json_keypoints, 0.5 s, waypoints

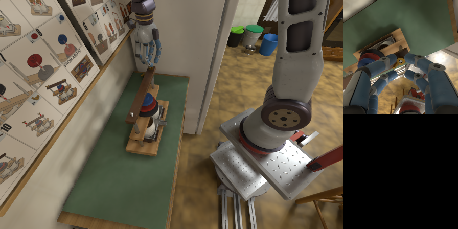R 524 -447 314, 0 0 -100, -91 -42 0, 14, tips 18 -15 146, 18 15 147, -18 15 147, -18 -15 147. Base. Camera 742 97 688, -31 -53 -79, -86 51 0
{"arm": {"points": [523.9, -447.5, 433.6, 539.3, -440.1, 313.6, 508.8, -454.0, 313.5], "thumb": [18.4, -14.6, 146.4], "index": [18.4, 14.9, 146.9], "middle": [-18.4, 15.2, 146.7], "ring": [-18.4, -14.7, 146.6]}, "base": [0.0, 0.0, 0.000]}

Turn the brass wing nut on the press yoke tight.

{"arm": {"points": [524.0, -448.2, 433.8, 523.7, -430.6, 313.9, 524.6, -463.5, 313.6], "index": [18.4, 14.3, 147.0], "middle": [-18.4, 15.3, 146.8], "ring": [-18.4, -15.4, 147.0]}, "base": [0.2, 0.3, 0.000]}
